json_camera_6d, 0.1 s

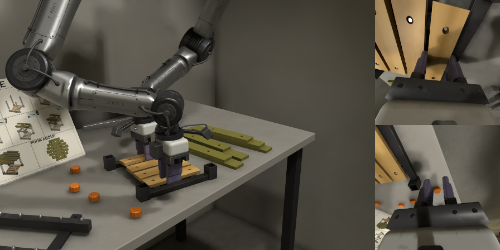R -42 123 1059, 1 94 34, 55 28 -79, 24. L -126 89 1331, 8 97 24, -54 -16 83, 41. Base. Camera 1317, -1 -94 -35
{"right": {"position": [-0.042, 0.123, 1.059], "rotation": [0.838, -0.198, 0.509, 0.546, 0.280, -0.790], "gripper": 0.024}, "left": {"position": [-0.126, 0.089, 1.331], "rotation": [-0.838, 0.199, -0.508, -0.540, -0.162, 0.826], "gripper": 0.041}, "base": [0.000, 0.000, 0.000]}

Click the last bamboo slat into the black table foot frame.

{"right": {"position": [-0.043, 0.123, 1.059], "rotation": [0.838, -0.198, 0.509, 0.546, 0.280, -0.790], "gripper": 0.024}, "left": {"position": [-0.126, 0.091, 1.332], "rotation": [-0.838, 0.200, -0.508, -0.539, -0.159, 0.827], "gripper": 0.056}, "base": [0.000, 0.000, 0.000]}
